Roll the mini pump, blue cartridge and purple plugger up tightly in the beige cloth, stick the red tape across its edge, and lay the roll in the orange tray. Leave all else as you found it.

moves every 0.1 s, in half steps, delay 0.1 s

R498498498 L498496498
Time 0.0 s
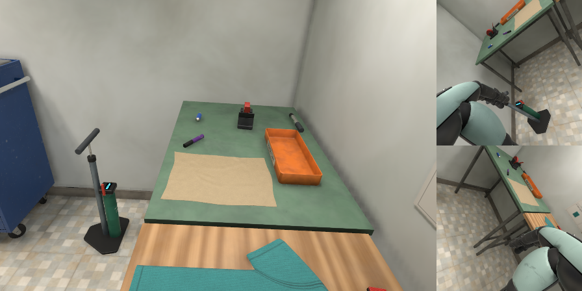C529 R313580321500600500588500547080t513490603i518589604m503590605e271515242 L248576434500600500412500453081t513510603i518411604m503411605e161550452

B501500500
B504501499
B509503497
B513504496
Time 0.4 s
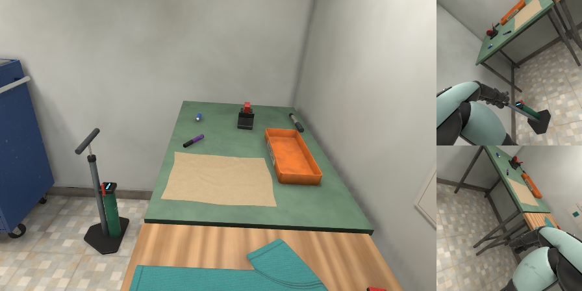C529 R314580322500600500589500546080t513490603i518589604m503590605e272515243 L250575434500600500412500453081t513510603i518411604m503411605e163550453

R502498504 B517505495
L500500502 B521506493
B525507492
B529508491
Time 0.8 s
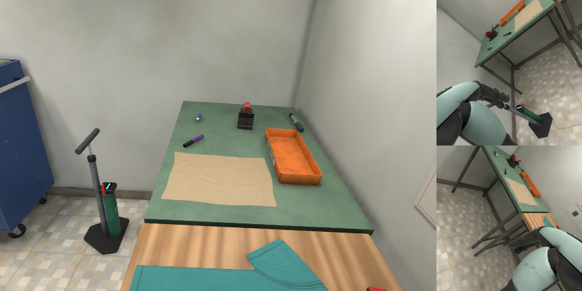C529 R321580325500600500589500545080t513490603i518589604m503590605e276515246 L258576439500600500411500455081t513510603i518411604m503411605e170550458

B533509490
B537510489
B541512488
B544513487
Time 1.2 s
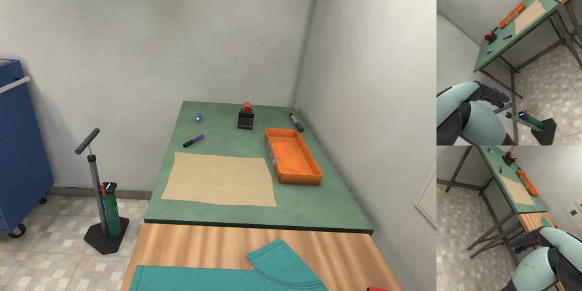C529 R334580332500600500591500542080t513490603i518589604m503590605e287515256 L276576448500600500409500458081t513510603i518411604m503411605e190550471

B547513486
B550513485
B553514483
B556515483
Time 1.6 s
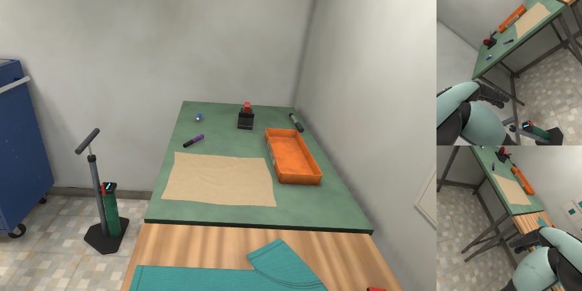C529 R349580340500600500593500538080t513490603i518589604m503590605e298515263 L296576458500600500408500462081t513510603i518411604m503411605e207550482

B558516482
B560517482
B562517481
B564517480
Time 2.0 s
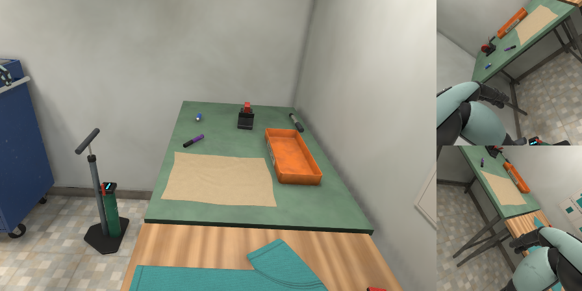C529 R370580348500600500595500533080t513490603i518589604m503590605e314515275 L324576469500600500406500467081t513510603i518411604m503411605e236550498

B566518480
B567518480
B568519479
B568519479
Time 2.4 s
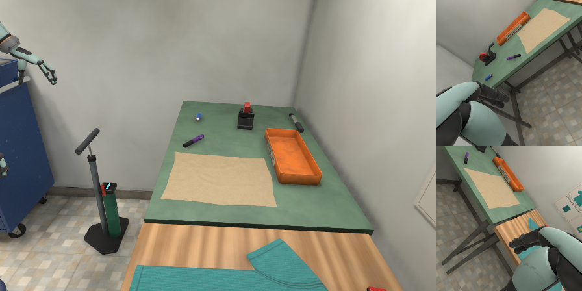C529 R395580356500600500596500527080t513490603i518589604m503590605e334515286 L356576480500600500404500473081t513510603i518411604m503411605e270550514

B569519479
B569519479
B569518479
B569518479
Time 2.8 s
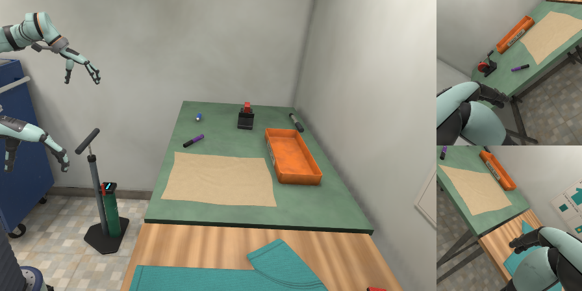C529 R420580364500600500598500520080t513490603i518589604m503590605e355515297 L390576490500600500402500479081t513510603i518411604m503411605e306550529

B568518480
B566518480
B566518480
B564518480
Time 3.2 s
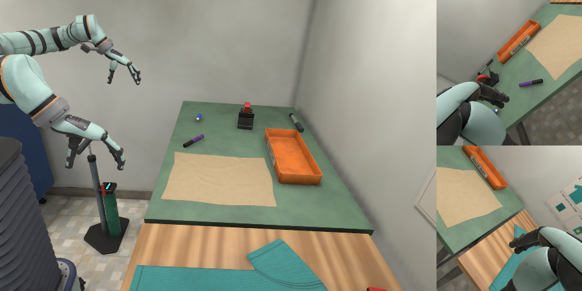C529 R446580368500600500599500514080t513490603i518589604m503590605e377515307 L424576496500600500401500486081t513510603i518411604m503411605e343550541

B562517481
B561516482
B559516482
B556516483
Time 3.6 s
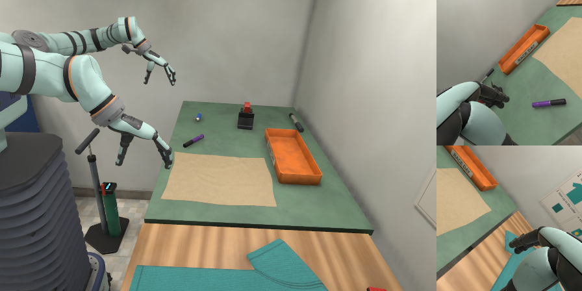C529 R470580372500600500600500508080t513490603i518589604m503590605e397515314 L455576501500600500400500492081t513510603i518411604m503411605e378550551

B554515484
B551514484
B548513485
B545512486
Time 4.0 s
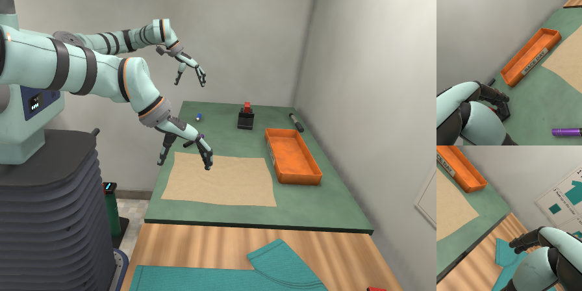C529 R493580374500600500600500502080t513490603i518589604m503590605e419515321 L485576503500600500400500497081t513510603i518411604m503411605e415550558

B541511488
B537511489
B534510489
B530508490
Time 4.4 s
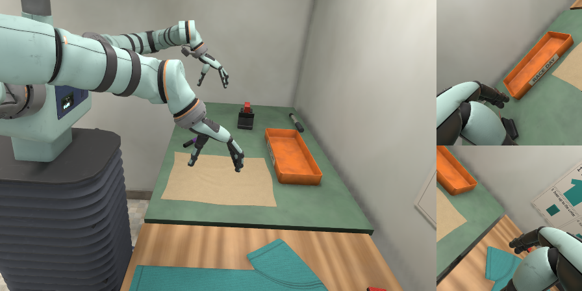C529 R506580374500600500600500499080t513490603i518589604m503590605e429515324 L503576504500600500400500500081t513510603i518411604m503411605e431550561

B526507492
B522507494
B518505495
B514504496
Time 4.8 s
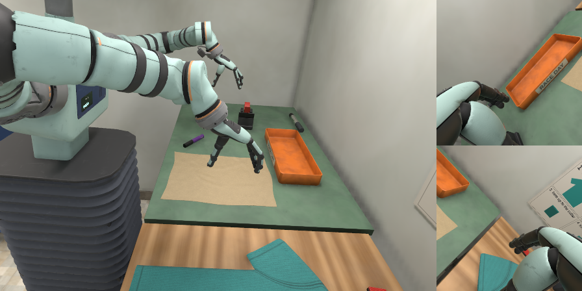C529 R516580374500600500600500497080t513490603i518589604m503590605e438515326 L515576504500600500400500503081t513510603i518411604m503411605e447550563

B510503497
B506502498
hold
hold
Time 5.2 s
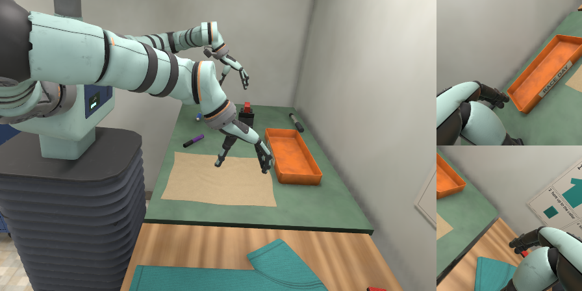C529 R519580374500600500600500496080t513490603i518589604m503590605e442515326 L520576504500600500400500504081t513510603i518411604m503411605e453550563

hold
hold
hold
L492508513500502500500t500499501i500501501m500502500
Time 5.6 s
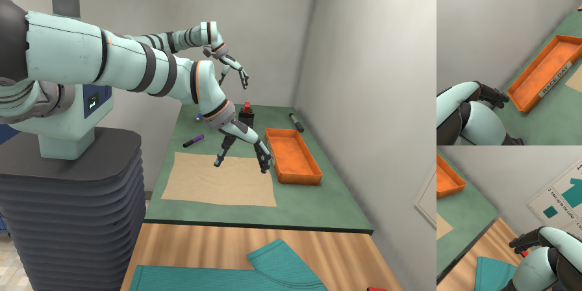C529 R519580374500600500600500496080t513490603i518589604m503590605e442515327 L520576504500600500400500504081t513510603i518411604m503411605e453550563

L481518528t500493501i500507501m500507500
L467530544500504500500t500489501i500512501m500512500
L457542559500506500500t500486501i500510500m500512500
L454548565500506500500t500488500i500506499m500512500
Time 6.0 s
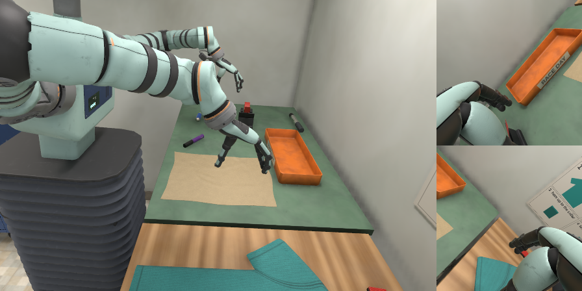C529 R519580374500600500600500496080t513490603i518589604m503590605e442515327 L513583513500600500400500507064t513499605i518424606m503422605e439548570

L456550567500506500500t500489500i500507499m500512500
L456550569500506500500t500490500i500510500m500511500
L454550565500506502500t500495500i500509500m500505500e452342460
L455550561500508502500t500496500i500504500m500503500
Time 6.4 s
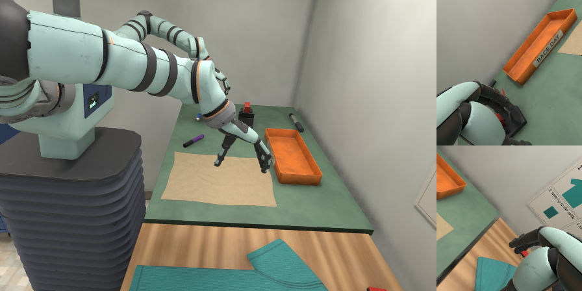C529 R519580374500600500600500496080t513490603i518589604m503590605e442515327 L505594527500600500401500511043t513488605i518432606m503434605e424532571

L454548565500506500500i500502500m500502500
L454548567498506500500t501488498i500507499m500506499
L452550569498506500500t500498500i500503500m500501500
L454550567500506500500t500502500i500499500m500499500
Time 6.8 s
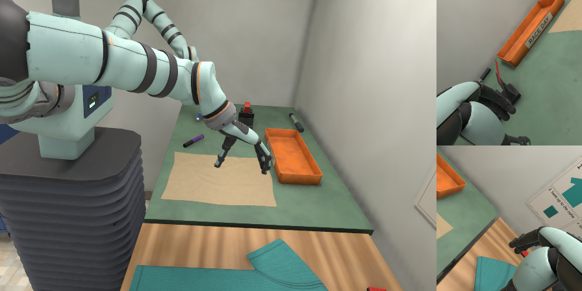C529 R519580374500600500600500496080t513490603i518589604m503590605e442514327 L496605542500600500401500517030t513481604i518438605m503438605e421512563

L457546561500506500500i500497500
L465534544
L477522527502502502500
L488510513
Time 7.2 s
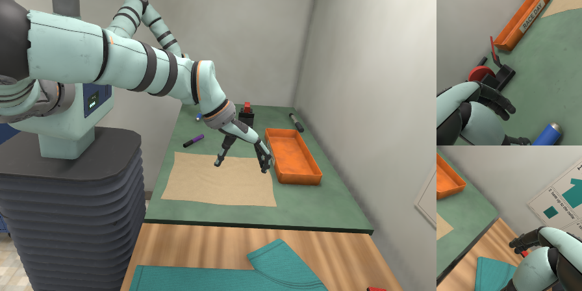C529 R519580374500600500600500496080t513490603i518589604m503590605e442514327 L487615554500600499402500520037t513485604i518436605m503436605e419514564

hold
hold
L496496498
hold
hold
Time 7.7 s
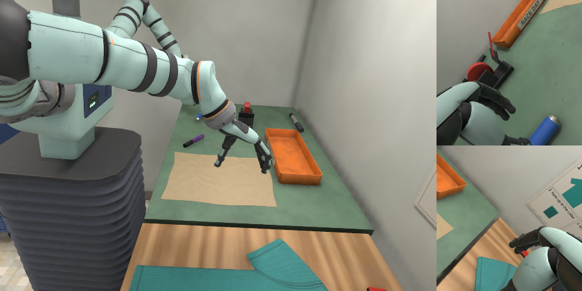C529 R519580374500600500600500496080t513490603i518589604m503590605e442514327 L487616555499600500402499521037t513485604i518436605m503436605e419514564

hold
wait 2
L496494498
hold
hold
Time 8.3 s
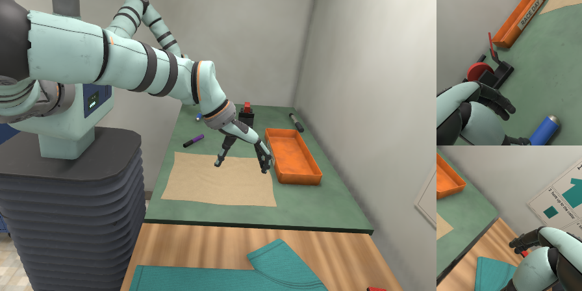C529 R519580374500600500600500496080t513490603i518589604m503590605e442514327 L487615555499600500402499521037t513485604i518436605m503436605e419514564

hold
L496514502500496498500
L496532502500490498500
L498544500500486500500
L500550502500486500500
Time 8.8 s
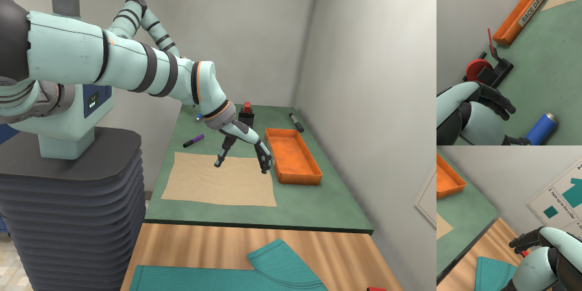C529 R519580374500600500600500496080t513490603i518589604m503590605e442514327 L486619555500600500401500517037t513485604i518436605m503436605e416520568

L500544500500490498500
L498532498
L498524498
L498522498
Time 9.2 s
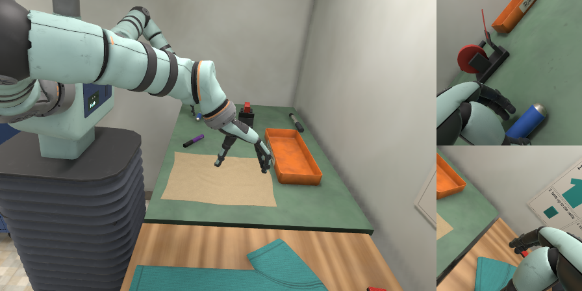C529 R519580374500600500600500496080t513490603i518589604m503590605e442514327 L487629556500600500400500510037t513486604i518436605m503436605e418529571

L496514500
hold
hold
Li500501500
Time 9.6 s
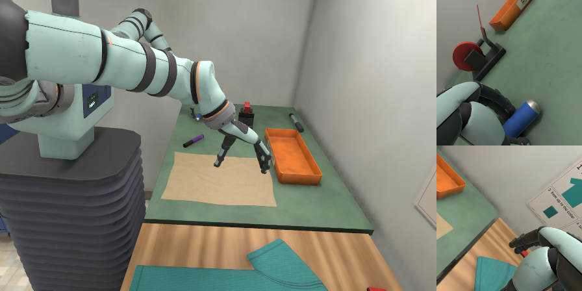C529 R519580374500600500600500496080t513490603i518589604m503590605e442514327 L486632555501600500400501510036t513484604i518435605m503436605e420530571

hold
L498498500
L498492500t500499500i500502500m500502500
Lt500496500i500505500m500505500
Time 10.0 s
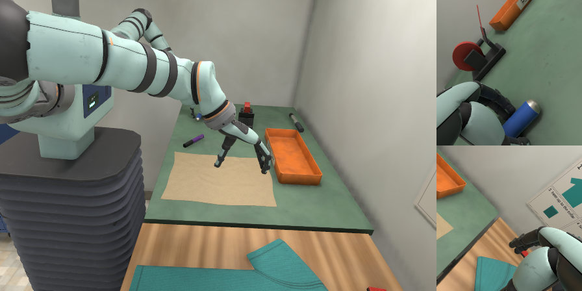C529 R519580374500600500600500496080t513490603i518589604m503590605e443514327 L486632555500600500400500510036t513485604i518435605m503436605e420530571

Li500505500
Lt500496500i500505500m500505500
Lt500497500i500505500m500505500
L498496500t500497500i500505500m500505500
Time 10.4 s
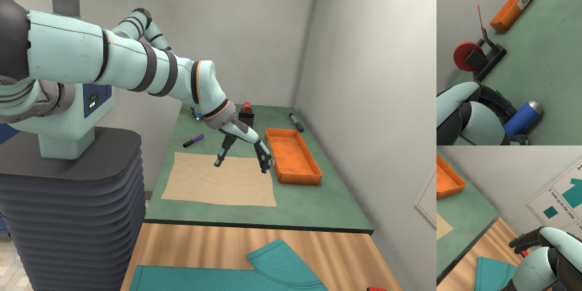C529 R519580374500600500600500496080t513490603i518589604m503590605e442514327 L486631555500600500400500510025t513480604i518442605m504442605e420530571

Lt500497500i500505500m500505500
Lt500497500i500505500m500505500
Lt500496500i500505500m500505500
Lt500499500i500501500m500500499
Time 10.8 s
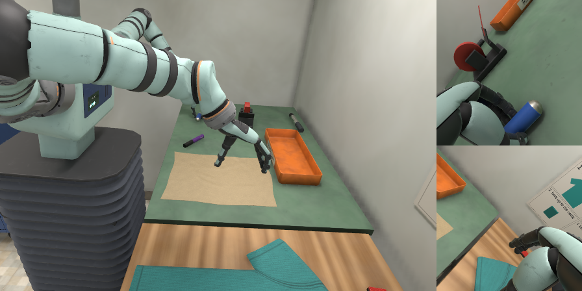C529 R519580374500600500600500496080t513490603i518589604m503590605e442514327 L486631555500600500400500510019t513478604i518447606m503447605e420530571

Lt500495499i500503499m500500499
Lt501490498i500505498m500502499
Lt501489497i500506498m500503499
Lt501489497i500507498m500505499
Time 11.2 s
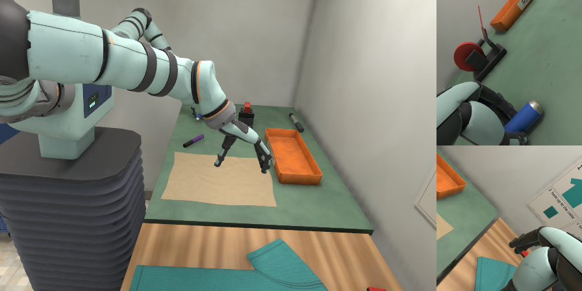C529 R519580374500600500600500496080t513490603i518589604m503590605e442514327 L486631556500600500400500510017t513477604i518447605m503447605e420530571

hold
hold
L498476500
L498454496
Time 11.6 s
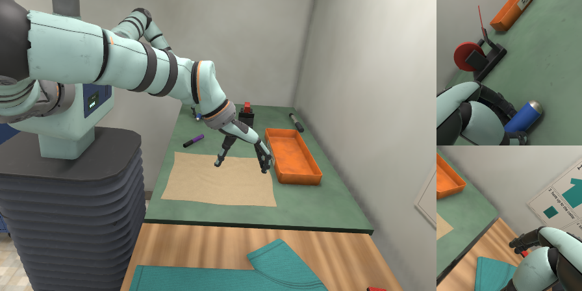C529 R519580374500600500600500496080t513490603i518589604m503590605e442514327 L486631555500600500400500510017t513477604i518448605m503447605e420530571

L501444472
L503446444500498500500
L504466418500496500500
L508488400
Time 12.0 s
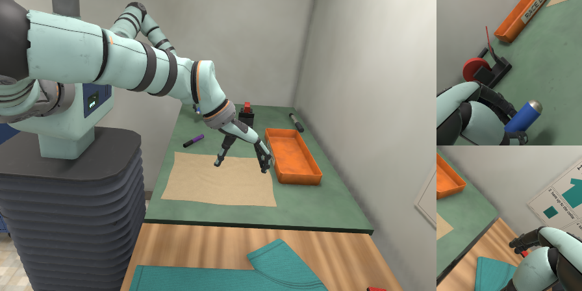C529 R519580374500600500600500496080t513490603i518589604m503590605e442514327 L487619544500600500400500508017t513477604i518448605m503448605e416525569

L510498394500498500500
L509500392498496500500
L509498392498496498500
L508496398e582546491
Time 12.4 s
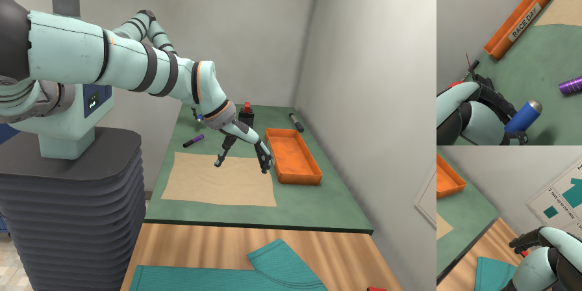C529 R519580374500600500600500496080t513490603i518589604m503590605e442514327 L490620524500600500400500506017t513477604i518448605m503448605e424531571

L505496420500498500500
L504496444
Re504500502 L504498452e537550494
L503498454500498500500e520580500
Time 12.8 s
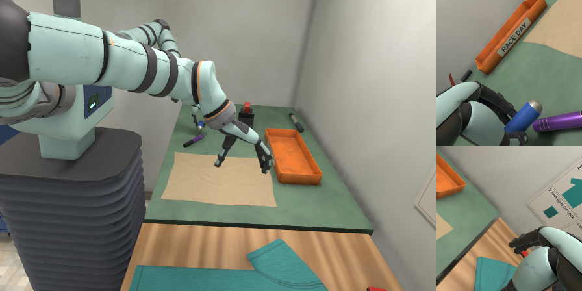C529 R519580374500600500600500496080t513490603i518589604m503590605e442515327 L491620507501600500400501505017t513477604i518448605m503448605e439539569

L502498450e519598496
L504498428500498498500e550604472
L507498402500496498500
L511498392500496500500
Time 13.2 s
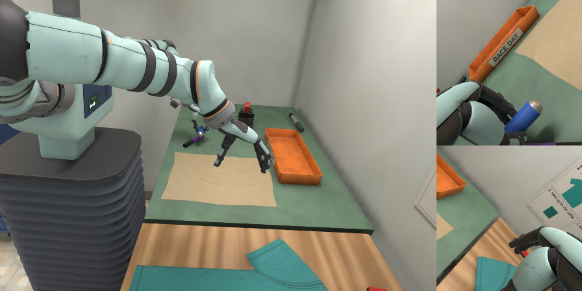C529 R519580374500600500600500496080t513490603i518589604m503590605e442515327 L492620493500600500400500503017t513477604i518448605m503448605e446559566

L511496391500496500500
L509496392
L506496394500498498500
L506496394500496498500
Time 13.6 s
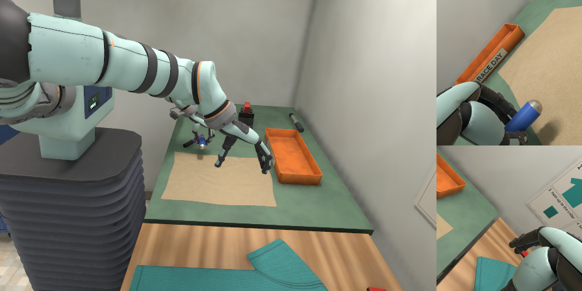C529 R519580374500600500600500496080t513490603i518589604m503590605e442515327 L495620469500600500400500500017t513477604i518448605m503448605e467576547

L508498394
L508498394498496500500
L508502394
L508510396500498498500
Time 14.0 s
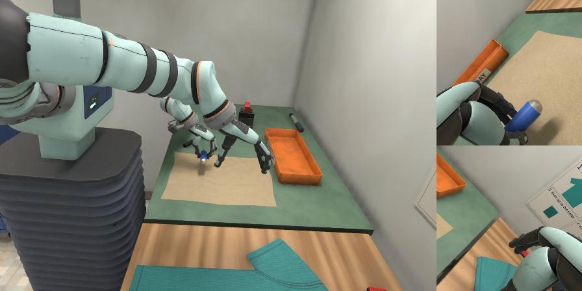C529 R519580374500600500600500496080t513490603i518589604m503590605e442515326 L497621445500600500400500497017t513477604i518448605m503448605e479583521

L507518404
L505524422
L502528446
L501530474e495508477
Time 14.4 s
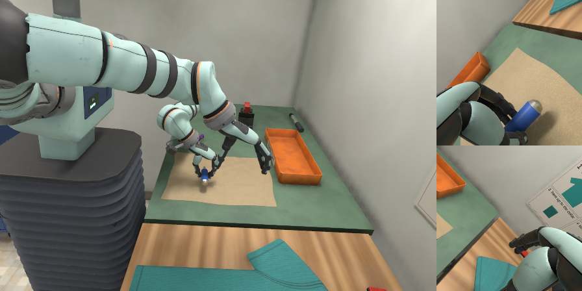C529 R519580374500600500600500496080t513490603i518589604m503590605e442515326 L499626425500600501400500496017t513477604i518448605m503448605e481586500

L500526496t500493499i499505499m500503499
L500514504t500498500i500501500m500501500
Lt500501500i500499500m500499500
Lt500501500i500498500m500498500
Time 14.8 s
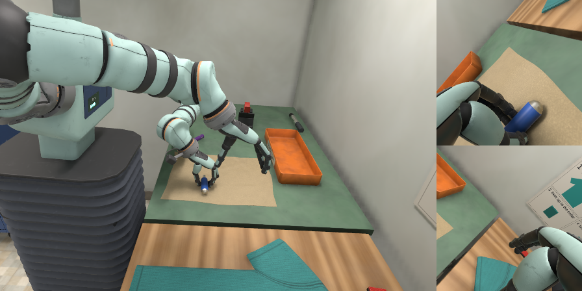C529 R519580374500600500600500496080t513490603i518589604m503590605e442515327 L500631423501600500400501496018t513478605i518447606m503447606e480587496

Lt500502500i500498500m500498500
Lt500502500i500497500m500497500
Lt500503500i500496500m500496500
Li500496500m500495500
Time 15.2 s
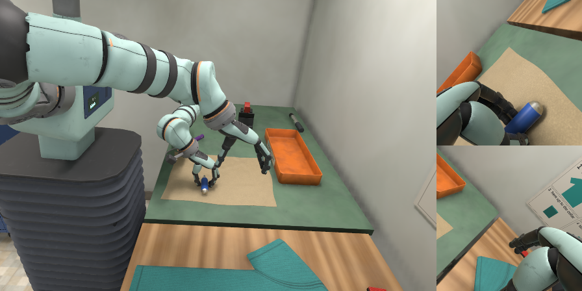C529 R519580374500600500600500496080t513490603i518589604m503590605e442515326 L500631423501600500400501496023t513480605i518444606m503444606e480587497

Lt500501500
hold
Lt500499500
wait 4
L498496504
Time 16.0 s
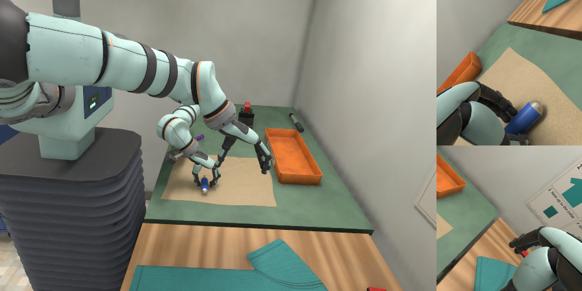C529 R519580374500600500600500496080t513490603i518589604m503590605e442515326 L500631423501600500400501496028t513481605i518441606m503440606e480587497

hold
L500498504
hold
hold
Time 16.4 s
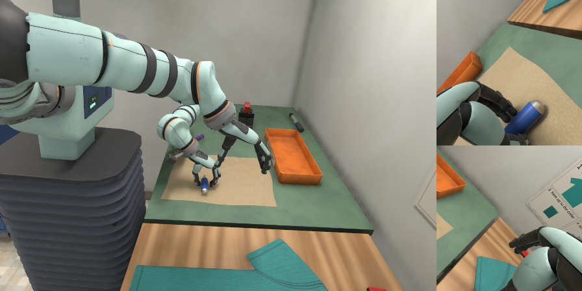C529 R519580374500600500600500496080t513490603i518589604m503590605e442515326 L500631423501600500400501496028t513481605i518441606m503440606e480587497

L498478502
L495460505
L494448519500504500500
L491442539500508500500t500502500i500498500m500499500
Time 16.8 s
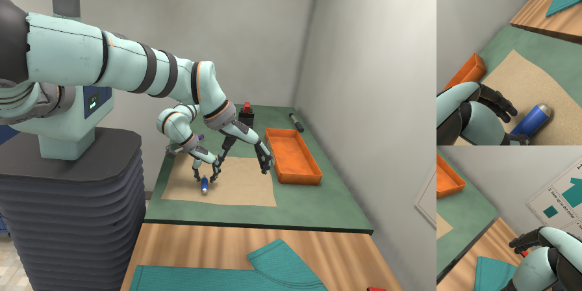C529 R519580374500600500600500496080t513490603i518589604m503590605e442515326 L499625424501600500400501497028t513481605i518441606m503440606e481586497

L486460565500514500500t500503500i500497500m500498500
L484482587500520500500
L481492596500522500500
L480494598500522502500
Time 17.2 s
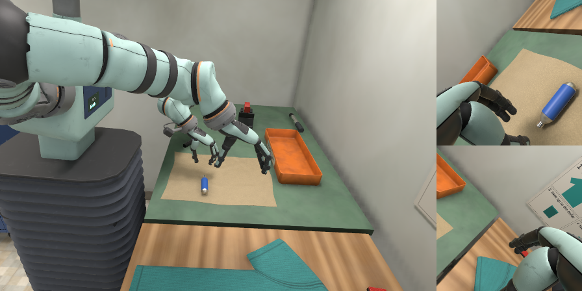C529 R519580374500600500600500496080t513490603i518589604m503590605e442515327 L497618439501600499400501509032t513483605i518438606m503438606e481583513

L481494596502522502500
L481494596502524500500
L481494596502524500500e436458617
L481494592500522500500e429446609
